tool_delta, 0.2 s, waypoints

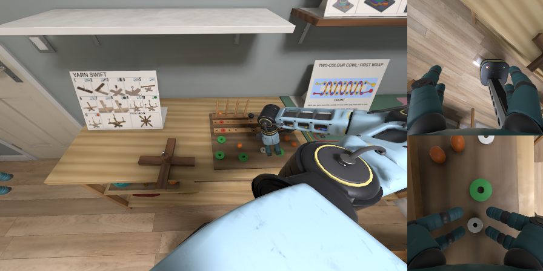R 322 552 375, 36 93 0, -1 0 -100, 32, tips 19 -24 109, 19 24 109, -19 24 109, -19 -24 109. L -499 302 71, 0 100 0, 80 0 60, 112, tips 19 66 131, 19 -66 131, -19 -66 131, -19 66 131. Base. Head -37 51. Camera 585, 0 77 63, 100 0 0

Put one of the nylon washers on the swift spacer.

R494500515500500500501t500500500i500500500m500500500r500500500 L500500500 B500500500
